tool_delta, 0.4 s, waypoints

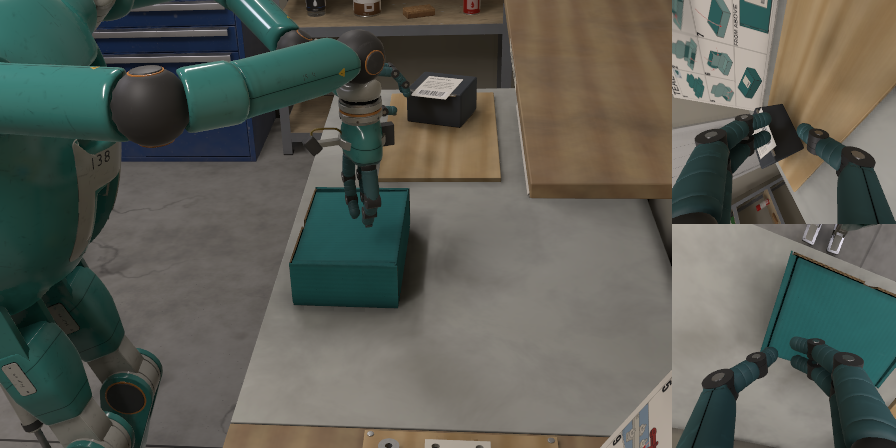R 5 652 1199, 0 100 0, -25 0 97, 13, tips 0 -15 145, 12 14 147, -12 15 147. L 79 697 1740, 80 56 22, -54 83 -13, 28, tips 0 23 146, 12 -22 147, -12 -22 147. Base. Camera 1602, -3 49 87, 100 6 0

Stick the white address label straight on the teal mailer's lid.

R500500500500500500501t500500500i500500500m500500500 L471490530528484490501t500500500i500500500m500500500 B500500500
